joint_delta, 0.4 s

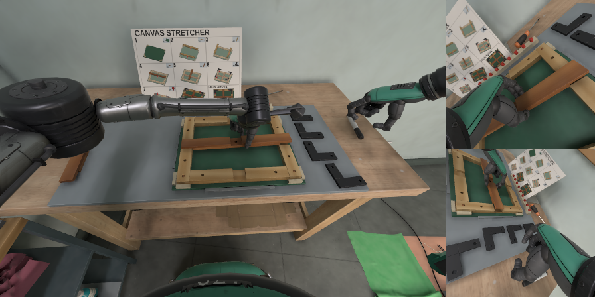R joints 45 87 -40 93 114 -64 -46, 462 -433 133, -1 0 -100, 71 70 -1, 23, tips 16 20 106, 17 73 108, 6 43 74, -10 41 66, -21 39 60. L joints 88 7 -96 89 49 -80 88, 491 -103 54, -5 1 -100, -100 -1 5, 30, tips 15 -24 124, 23 -69 125, 6 -69 125, -10 -43 56, -22 -42 51. Torso joints 292. Base. Head -3 46. Camera 113 -5 463, 64 -4 -77, -5 -100 0

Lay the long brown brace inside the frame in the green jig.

R500500500500500500500501t500500500i500500500m500500499r500500500l500500500 L496496499488498506495485t503470489i498516495m499514495r500501500l501500500 B500500500 E500500
